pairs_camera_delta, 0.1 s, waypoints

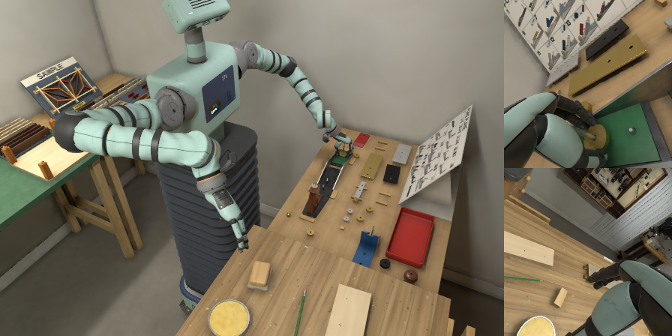R -43 146 869, 5 77 63, 52 52 -68, 81, tips 13 -10 103, 18 89 104, 3 90 105. L 410 -65 1719, 4 77 63, -100 2 3, 26, tips 12 -20 104, 21 -59 105, 5 -58 105. Base. Camera 1081, -5 -77 -63

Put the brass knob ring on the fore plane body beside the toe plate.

R: position x=-1 y=+0 z=+0 rotation rx=+0.1 ry=+0.0 rz=+0.0 | L: position x=-1 y=-1 z=-1 grip=+4 thumb thumb_x=+0 thumb_y=+3 thumb_z=+0 index index_x=+0 index_y=-2 index_z=+0 middle middle_x=+1 middle_y=-2 middle_z=+0 | base forward=+0 left=-1 turn_left=+0.0
